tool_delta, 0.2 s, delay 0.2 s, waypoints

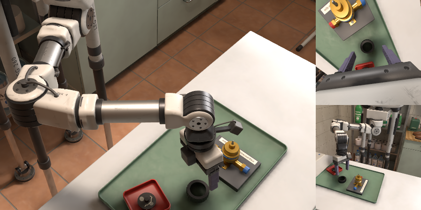R 117 911 561, 13 99 -5, 49 -10 -87, 78. Camera 1010, 1 76 65, 100 -1 0

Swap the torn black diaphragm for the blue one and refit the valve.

R488495549512491477500
